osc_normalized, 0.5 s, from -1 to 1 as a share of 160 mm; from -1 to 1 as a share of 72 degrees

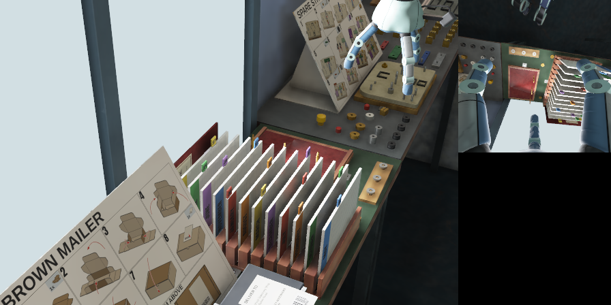R 295 180 322, 0 0 -100, 0 100 0, 142, tips 0 -82 147, 71 41 147, -71 41 147. Base. Camera -352 1178 894, 62 -55 -56, -66 -75 0

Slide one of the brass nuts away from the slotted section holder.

[0.000, 0.000, 0.000, 0.000, 0.000, 0.000, -1.00, 0.000, 0.000, 0.000, 0.000, 0.000, 0.000, 0.000, 0.000, 0.000, 0.073, 0.175, 0.031]
